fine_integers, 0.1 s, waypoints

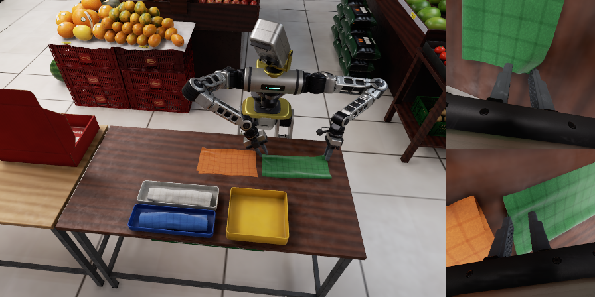R 330 -21 41, 11 49 -87, -9 87 48, 23. L 319 298 39, 31 -12 -94, -95 0 -31, 25. Base. Camera 1384 -121 1159, -69 -7 -72, -10 99 0
32960,-2094,4092,-939,29172,7614,2293,31878,29818,3923,-20792,21201,-4646,2498,0,0,0

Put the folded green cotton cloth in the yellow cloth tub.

32642,-2930,5692,-1166,29269,7112,2593,31380,29768,5423,-21039,21515,-4055,2498,0,-3,-1
